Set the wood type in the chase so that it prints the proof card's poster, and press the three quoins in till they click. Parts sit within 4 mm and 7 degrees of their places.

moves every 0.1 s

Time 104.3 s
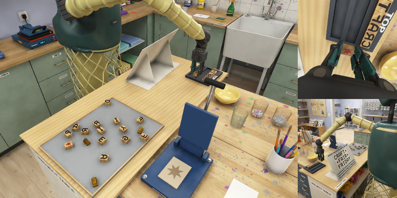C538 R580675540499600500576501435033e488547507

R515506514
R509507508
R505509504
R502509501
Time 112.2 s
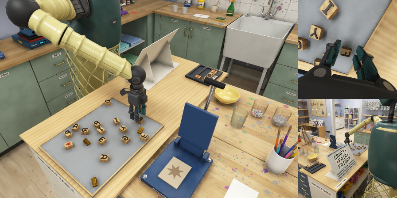C538 R488680444500600500553500585046e387557450

R501513501
R500509500
R500505500500500500478
R500502501
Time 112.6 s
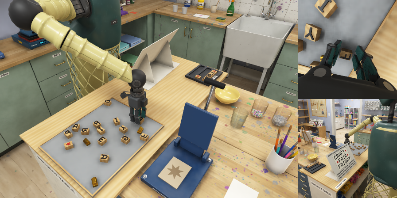C538 R488685444500600500553500585036e389559450

hold
hold
R500498500
R500489500
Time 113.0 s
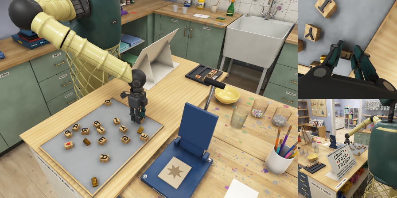C538 R488684444500600500553500585032e388559450

R501479501
R501475502
R503475504500501500500
R508479509500505501500
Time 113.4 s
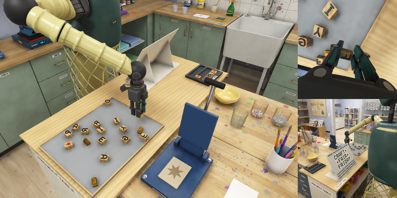C538 R489673445500600500554500584032e385555451

R515484516500508501500
R525492526500513500500
R534497535500518500500
R541499543500521500500
